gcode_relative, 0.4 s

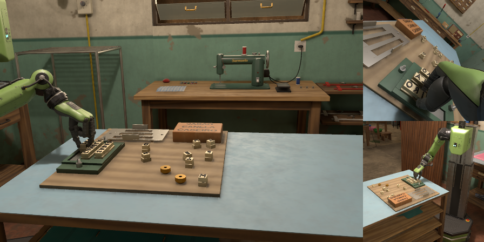R 362 -291 51, 1 -9 -100, 93 -37 4, 7, tips 15 31 125, 15 63 126, 6 44 71, -10 41 63. Base. Camera 431 -1369 407, 21 94 -27, 97 -23 -3

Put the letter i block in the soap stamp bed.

G91 G1 X-0.1 Y0.5 Z0.1 A-0.3 B0.4 C0.1 S0.0
M100 (thumb) -1.5 -0.3 -0.3
